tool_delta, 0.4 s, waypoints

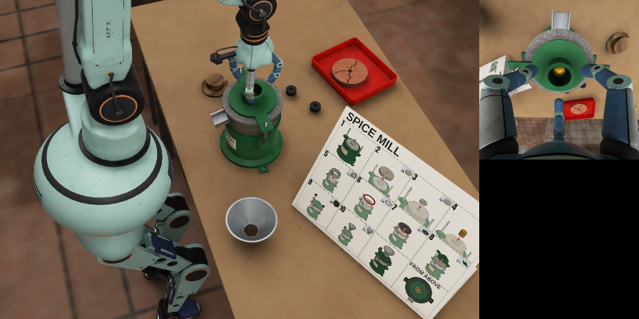R 36 1037 961, 1 100 1, 15 -1 99, 76, tips 0 -46 147, 40 23 147, -40 23 146. Base. Camera 1275, 0 82 58, 100 0 0

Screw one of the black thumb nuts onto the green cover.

R482516486501500501477t500512500i490494500m511494500 B500500500
